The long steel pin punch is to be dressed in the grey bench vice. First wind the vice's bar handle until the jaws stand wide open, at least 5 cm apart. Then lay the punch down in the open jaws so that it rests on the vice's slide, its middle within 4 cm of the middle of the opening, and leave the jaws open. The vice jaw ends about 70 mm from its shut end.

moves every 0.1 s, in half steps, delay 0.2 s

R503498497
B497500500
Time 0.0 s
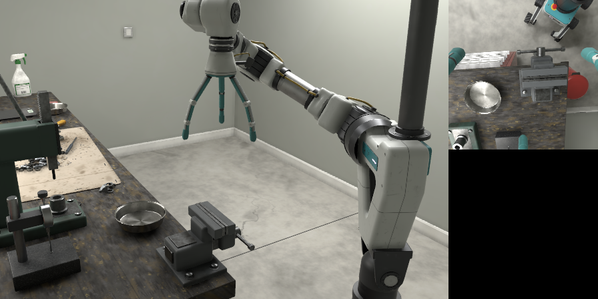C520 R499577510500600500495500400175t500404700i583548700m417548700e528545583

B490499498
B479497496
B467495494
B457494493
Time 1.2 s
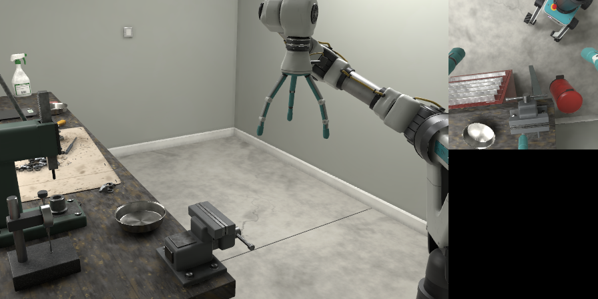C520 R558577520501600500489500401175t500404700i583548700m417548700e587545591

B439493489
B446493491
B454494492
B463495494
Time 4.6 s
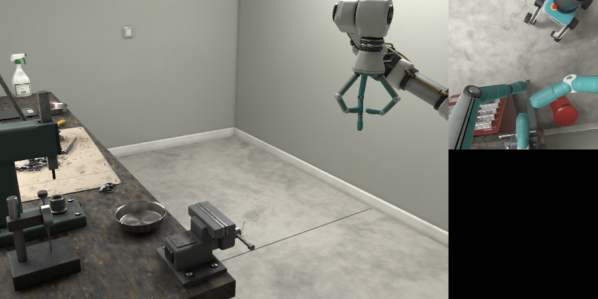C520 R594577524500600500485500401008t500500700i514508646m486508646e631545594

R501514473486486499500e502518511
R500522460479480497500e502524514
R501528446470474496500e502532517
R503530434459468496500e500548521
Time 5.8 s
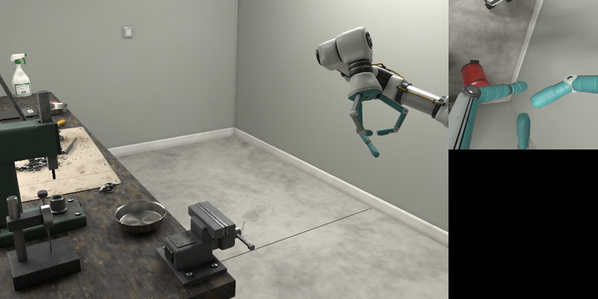C520 R596584489514577437528436428008t500500700i514508646m486508646e631565602

R449450435409504523500e536592535
R428450456412518526500e545592537
R406456483419534525500e547590533
R386468506429548525500e550588531
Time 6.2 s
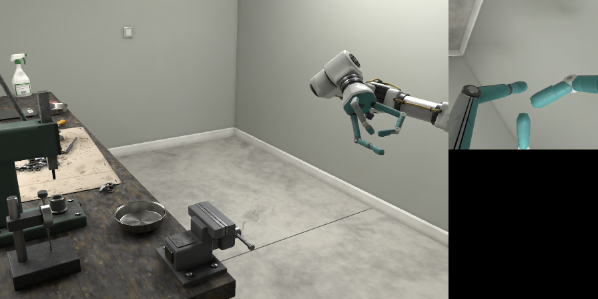C520 R587573475506534406539413471008t500500700i514508646m486508646e635579607

R369478523439558521500e544580523
R360484531451564516500e533566514
R357496539463568509500e525558507
R358516546474570504500e518552503
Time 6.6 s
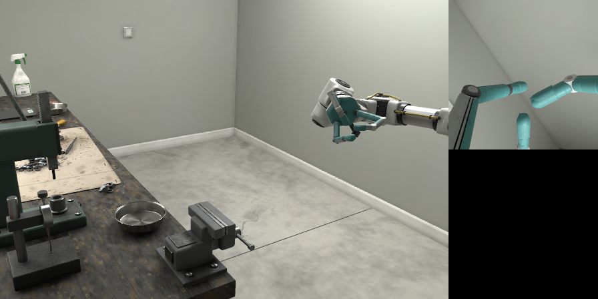C520 R567567478479503402543410488008t500500700i514508646m486508646e641591610

R364540557485570497500e513546500
R373564567493570492500
R387586574503568485500e513542500
R404602578510564481500e514542498
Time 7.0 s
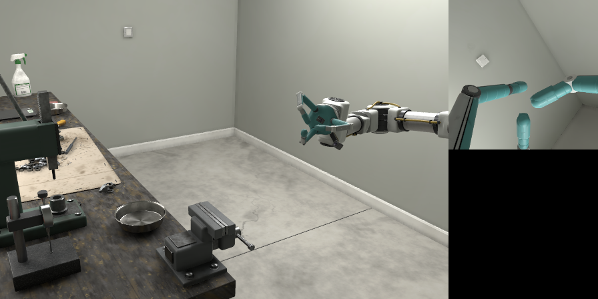C520 R539573489441493419536409481008t500500700i514508646m486508646e643597610

R424614577516558478500e514538498
R441622575522552476500e513532500
R458624571523546475500e513528500
R471620565525538473500e510522499
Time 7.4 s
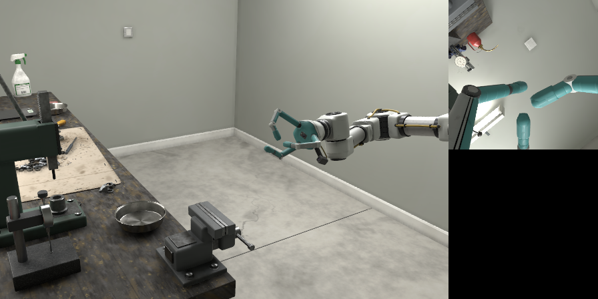C520 R525593503419507441517408465008t500500700i514508646m486508646e645604610

R486612557523532475500e510520499
R495600549522526476500e508516501
R501586541520522480500e508514501
R503566531517516483500e506510500
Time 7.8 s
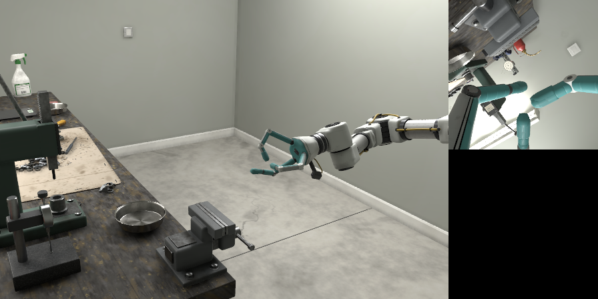C520 R522612514413525458498412453008t500500700i514508646m486508646e646607610

R506548522512510487500
R505528512508506491500
hold
hold
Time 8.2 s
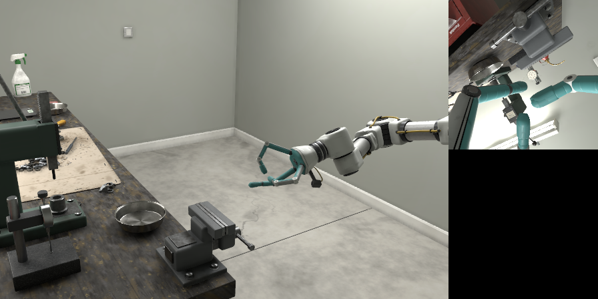C520 R522620518413533465489415448008t500500700i514508646m486508646e647609609

hold
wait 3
R503496495
R503494495
hold
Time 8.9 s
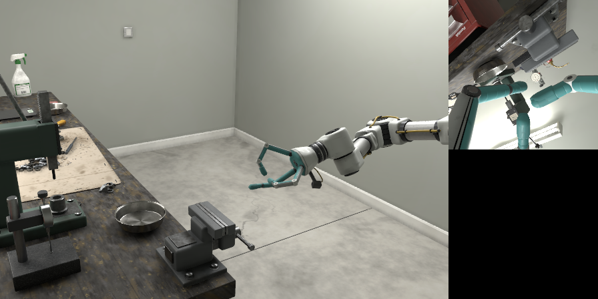C520 R522621518413534466488416447008t500500700i514508646m486508646e646608609

hold
hold
R499500496
R486516493
R470536486
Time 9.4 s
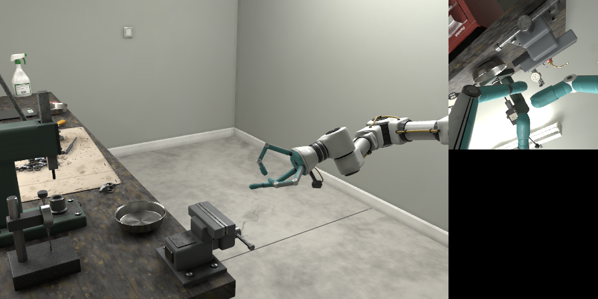C520 R522621518413534465488416447008t500500700i514508646m486508646e646608609

R452558481
R441570477501500502500
R438574477
R439566476
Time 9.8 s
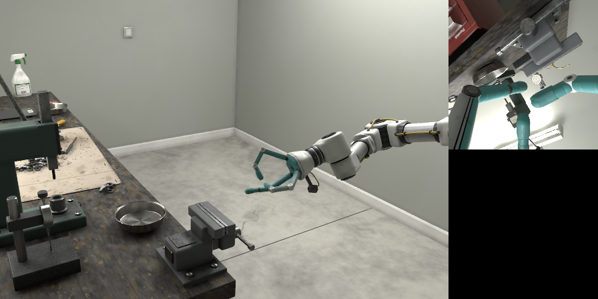C520 R516628516413534466488416447008t500500700i514508646m486508646e643613605

R444550475
R448530474
R454516474
R461508476
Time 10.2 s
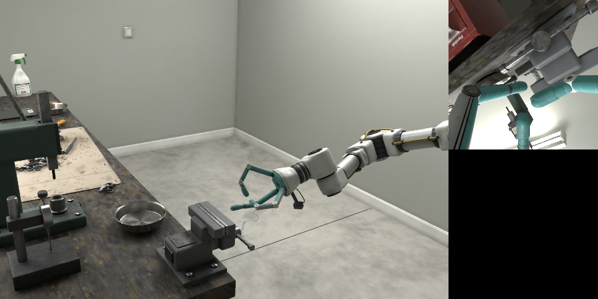C520 R507637513412534466488416447008t500500700i514508646m486508646e637620598

R470520489
R480540499
R493574504e513542481
R506600492e522564473
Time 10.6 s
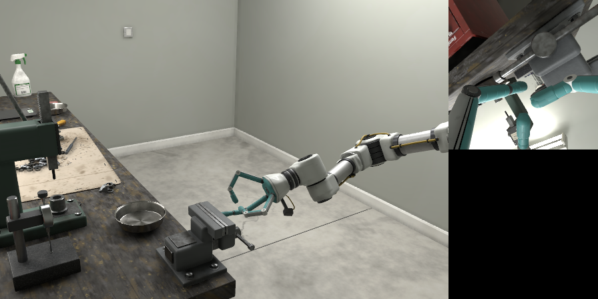C520 R501640510412534466488416447008t500500700i514508646m486508646e634622593

R532614451e529586457
R558616405t500494503e531602441
R582564366t500492503e520586438
R593496351t500493503e501554446
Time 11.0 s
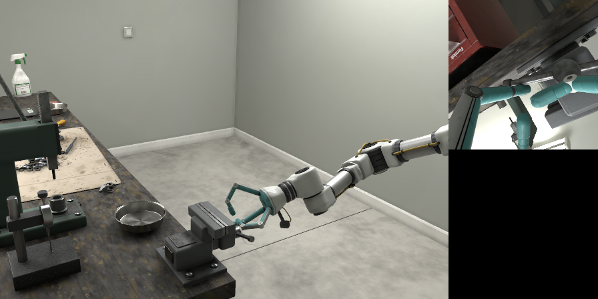C520 R502654509412534466488416447012t500505698i514508646m486508646e637633588

R580418373t500494502e477504470
R555362413e458460494
R517336480t500504499e455422528
R480338544t500507498e466402553
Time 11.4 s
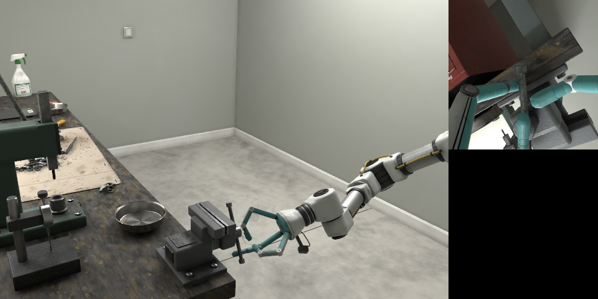C520 R515652487412534466488416447016t500488704i514508646m486508646e635637581

R444384607t500517495e491406572
R423442646t500514495e512426572
R413526657t500511496e530472553
R433598627t500506498e540522521
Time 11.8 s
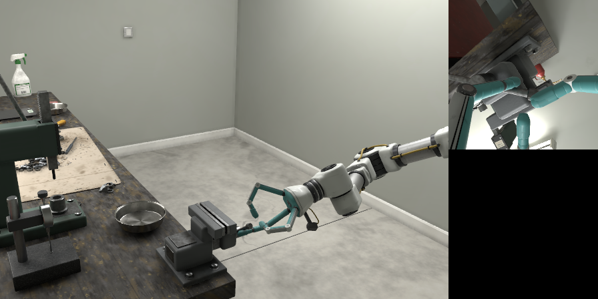C520 R510633495413534465488416447009t500499700i514508646m486508646e632624589

R473650558t500501500e541572483
R510666494e545604454
R550640423t500494503e539610435
R577592372e529600430
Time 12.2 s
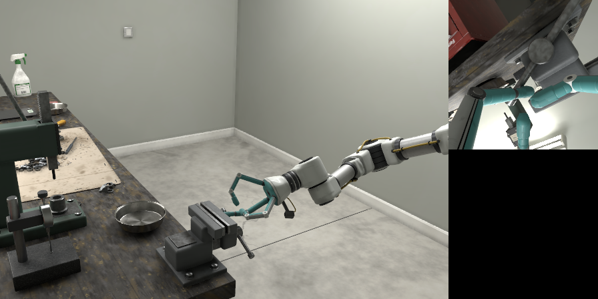C520 R503649510412533466489416447017t500513694i514508646m486508646e638630590

R590510351t500491504e507562441
R585434360t500490504e482520460
R558370411t500491503e461470491
R525336471e452430523
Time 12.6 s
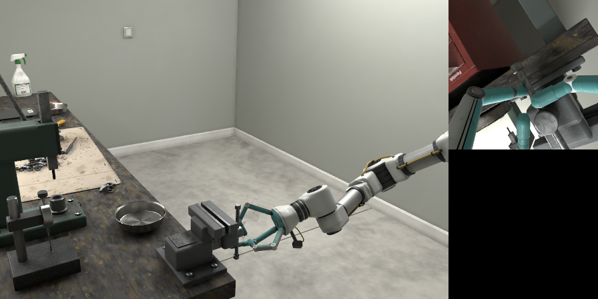C520 R512659495412534466488416447010t500502699i514508646m486508646e640642581

R483344541e462408554
R449376600t500506498e483404573
R424444642t500510496e509426574
R410518662t500509497
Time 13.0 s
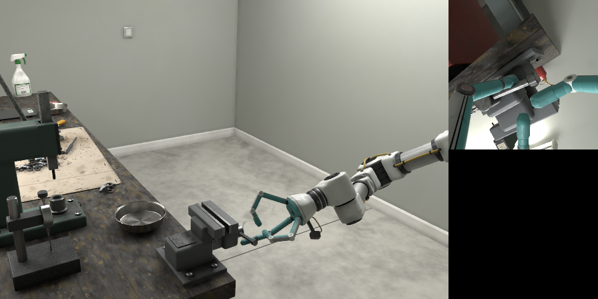C520 R515636489413534464489416447013t500493702i514508646m486508646e633631585

R433598627t500508497
R465648573t500503499
R509664495t500497502
R546650431t500494503
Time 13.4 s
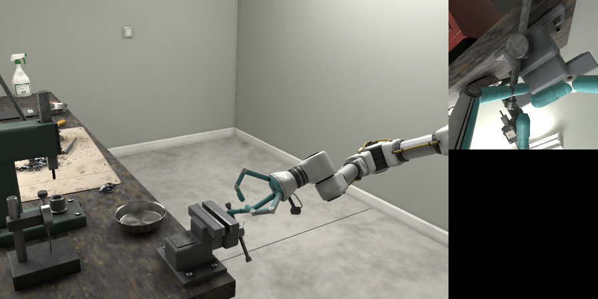C520 R504639509412533465489416447014t500508696i514508646m486508646e638629592

R576594376
R592524349t500490504e515570434
R584438364t500489504e486522459
R564376403t500492503e461478486
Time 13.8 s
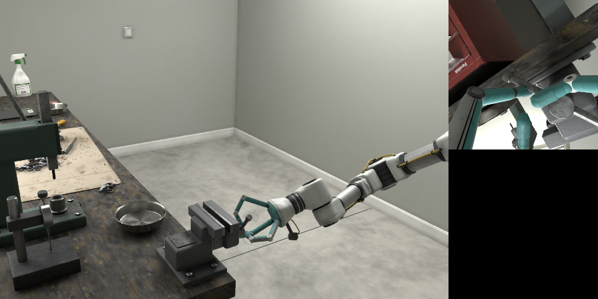C520 R510659502412534466488416447013t500507697i514508646m486508646e643644581

R525342471e450436522
R488340532t500505499e455412549
R450378596t500509497e478406572
R426432641t500512496e501418578
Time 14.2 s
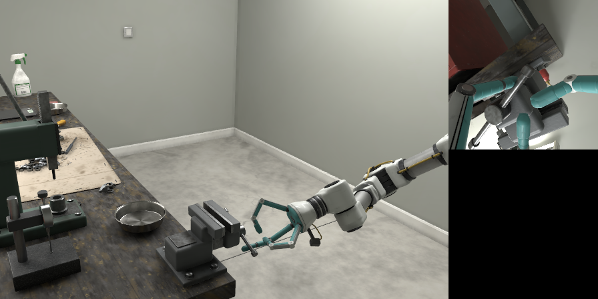C520 R518644487413535466488416447019t500484705i514508646m486508646e637639581

R413514662t500510496
R426590638t500509497
R465644573t500505499
R502668506
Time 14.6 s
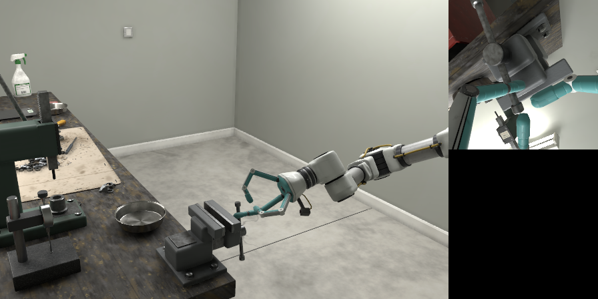C520 R508634505413534465489416447010t500503698i514508646m486508646e638630591

R543648434
R574608378t500493503
R590528351t500492504e519574431
R587452356t500491504e492534448
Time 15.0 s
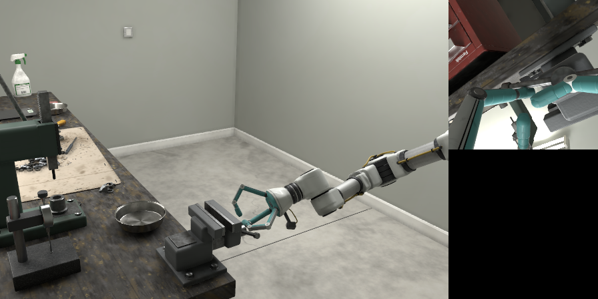C520 R508656509412533466489416447015t500510696i514508646m486508646e645644584

R559384404t500491503e464486483
R531352457e450450512
R513376491e457448524
R505418503t500506498e476462521
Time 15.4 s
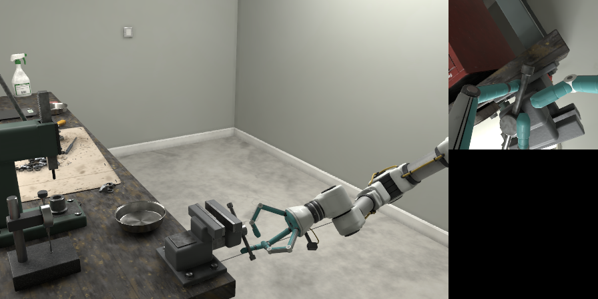C520 R519647488413534466488416447017t500487704i514508646m486508646e642646577

Rt500508498e491480513
Rt500509497
R502500499t500507497
Rt500505498
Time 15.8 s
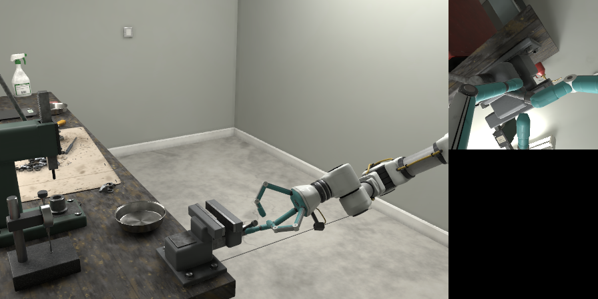C520 R520637489412534466489416447013t500494702i514508646m486508646e638641580

hold
hold
R502500499
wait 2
R485472526
R469450556
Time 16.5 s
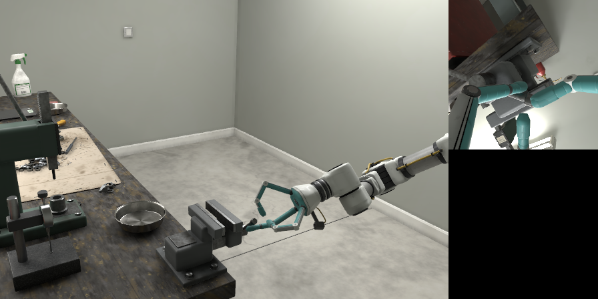C520 R519637489412534466488416447009t500500699i514508646m486508646e638641580

R442456601
R424486635
R425554633
R438610609
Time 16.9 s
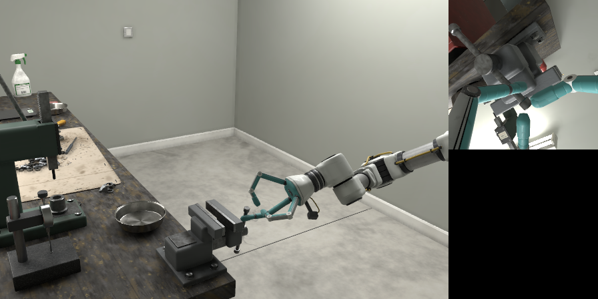C520 R512633503413534465489416447011t500504698i514508646m486508646e638635586

R475654548t500494503
R514666485t500491504
R553634417t500489505e549600431
R580584370t500487505e541592422
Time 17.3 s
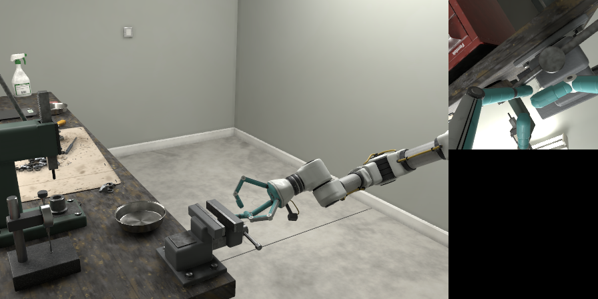C520 R507650512412533465489416447014t500509696i514508646m486508646e644640587

R589498355t500487505e515560434
R580424370500500500500t500490503e486522454
R551362421e457476490
R517334480t500502499
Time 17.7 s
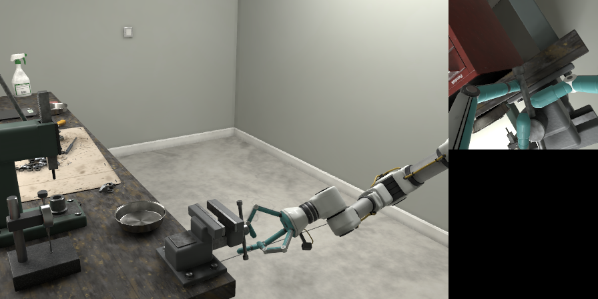C520 R519655492412534466488416447017t500487704i514508646m486508646e648651576

R477346549t500504499
R444380607t500510497
R424450642t500515496
R416522657t500515496
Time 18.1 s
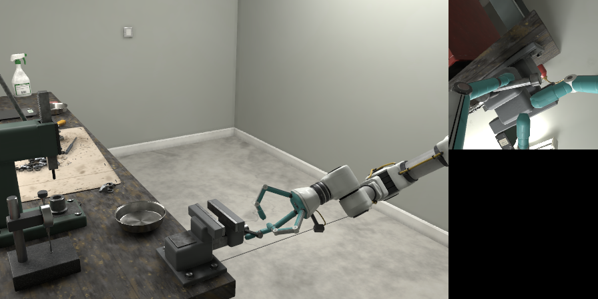C520 R518636493413535464488416448021t500481705i514508646m486508646e640642581

R436602622t500514495
R471656562t500510496
R514664485t500504499
R550644423t500498501
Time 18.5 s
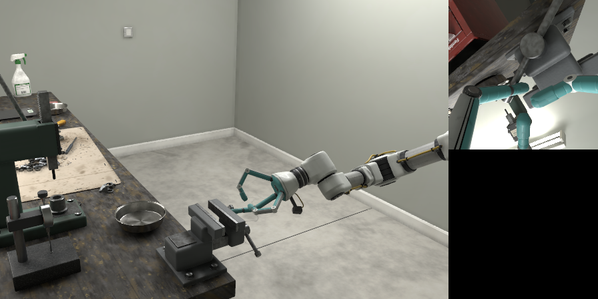C520 R507646514412533465489416448017t500512694i514508646m486508646e644639588

R579584371t500497502e541590419
R592516346t500495503e523568422
R581430364t500493503e490526448
R558370405t500492503e459488477
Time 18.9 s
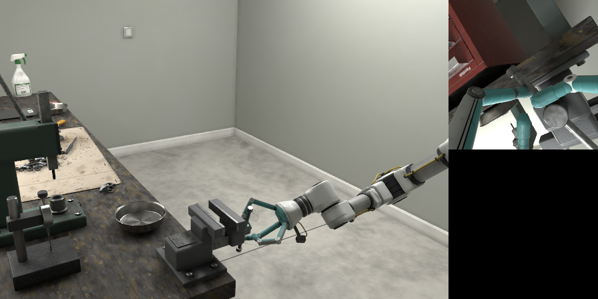C520 R517658498412534466488416447012t500505698i514508646m486508646e651653577

R519340476t500496501e440448520
R484344540t500503499e442422555
R447386601t500508498e465414578
R424442642t500510497e489422586
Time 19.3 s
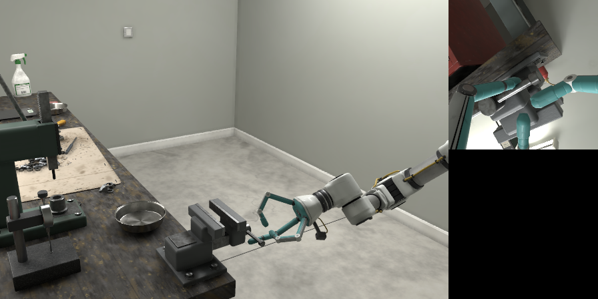C520 R521638491413534464488416447014t500491702i514508646m486508646e644649576

R415526655t500509497
R433600627t500507498
R470652560
R507668496
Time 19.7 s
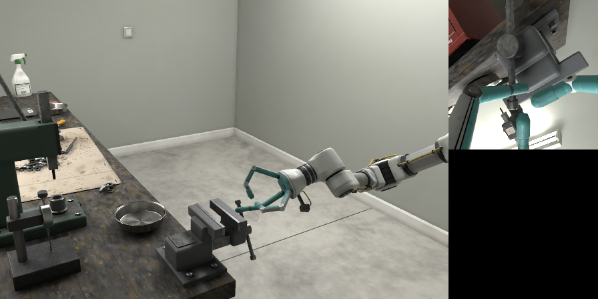C520 R509640513412533465489416447015t500510696i514508646m486508646e644640587

R547644425t500494503
R577600375t500492504
R590518351t500491504
R585442360t500491503
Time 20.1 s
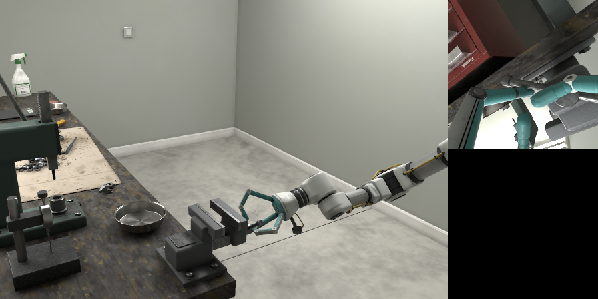C520 R513658508412533466489416447014t500508698i514508646m486508646e652652579

R558376408t500492501
R525340468
R484346540t500504498
R450376598t500506498
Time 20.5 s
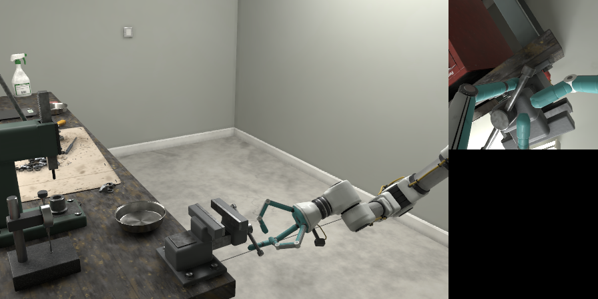C520 R523646490413534466488416447018t500486704i514508646m486508646e649655571

R427442642t500509497e485422592
R412514664t500508498e511442583
R432598630t500509498
R463650574t500505499
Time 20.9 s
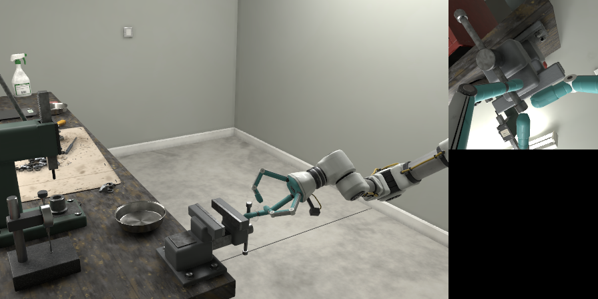C520 R514633506413534465489416447010t500498699i514508646m486508646e645644583

R507668496
R543654434t500495502
R575600379
R592532349t500491504
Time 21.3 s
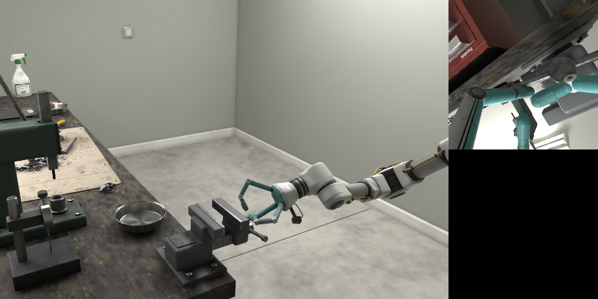C520 R511654513412533465489416447015t500510695i514508646m486508646e652651581

R585446363t500490504
R564384397t500493503
R525346468t500499500
R488342529
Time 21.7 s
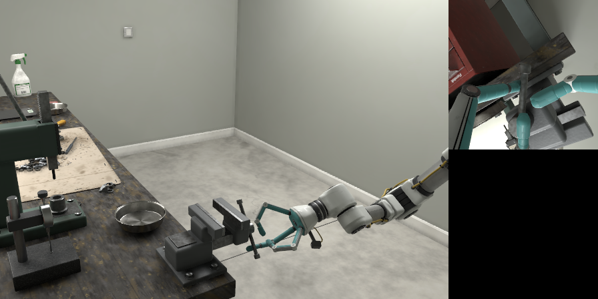C520 R523653493412534466488416447014t500491703i514508646m486508646e655659569

R452378594t500507498
R426430638t500514496
R413510662t500510497
R426588638t500509497
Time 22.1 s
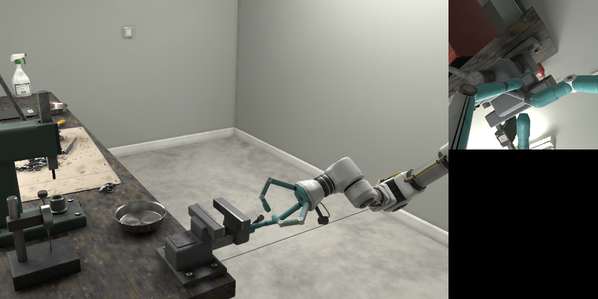C520 R518632502413534465489416447010t500498701i514508646m486508646e646650576

R466644571
R500660513t500497501
R514630483t500494502
R515586474t500493503
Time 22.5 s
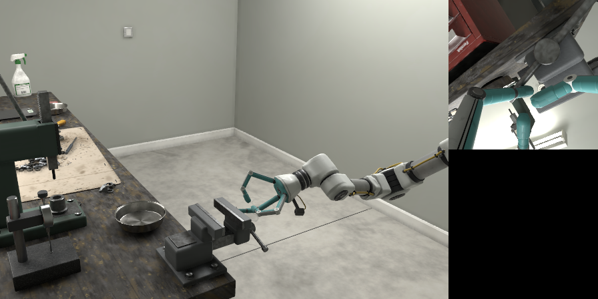C520 R511647516412533465490416447016t500512695i514508646m486508646e652650582

Rt500491503
Rt500491503
Rt500495502
Rt500496502
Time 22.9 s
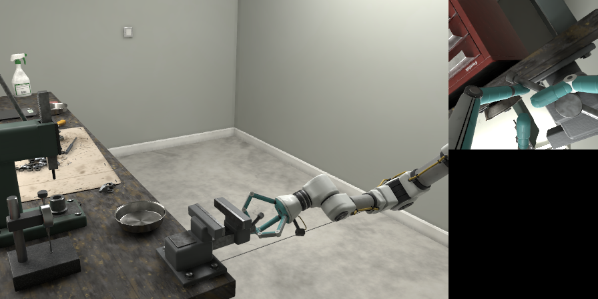C520 R513657513412533465489416447010t500503698i514508646m486508646e655655577

R513514481
R532530451t500498501
R555526413
R576496376
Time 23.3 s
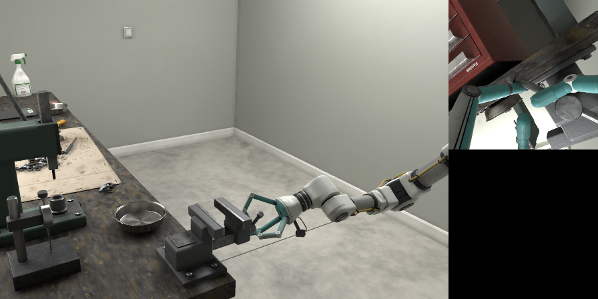C520 R514659511412534466489416447009t500500700i514508646m486508646e656656576

R579438374
R566376398
R533340456t500505498
R493328522t500509497
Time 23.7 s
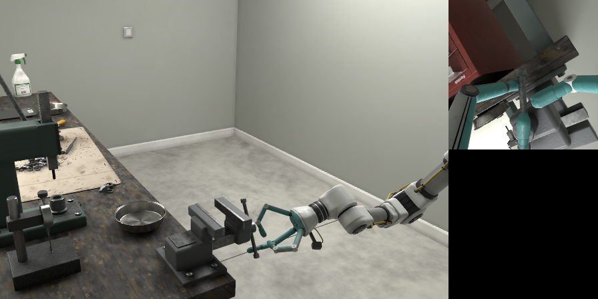C520 R525655494413534466488416447015t500491703i514508646m486508646e659662566

R457360585t500511497
R429416632t500512496
R418492650t500514495
R426572635t500513495
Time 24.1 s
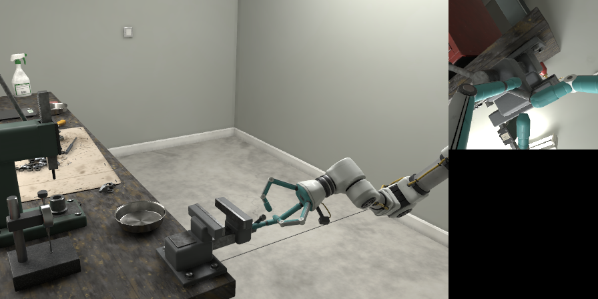C520 R520633503413534465489416447010t500498700i514508646m486508646e649654573

R456634583
R493666519
R532654451t500497501
R569618390t500487506
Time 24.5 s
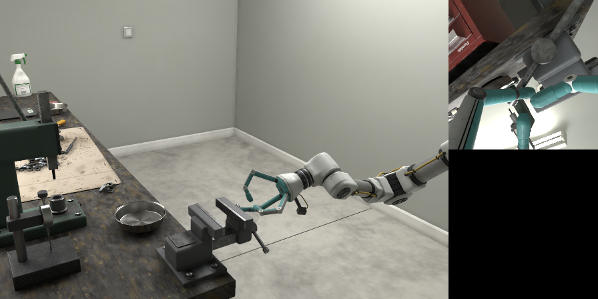C520 R513649517412533465489416447019t500516693i514508646m486508646e653652579

R587550356t500485507
R589468352t500489506
R568400389t500491503
R536346447
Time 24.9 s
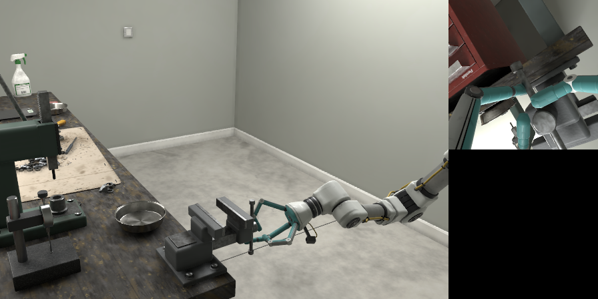C520 R523659500412534465489416447009t500499701i514508646m486508646e662664566

R499340514
R460360579t500507498
R432414630t500514497
R416486654t500511497
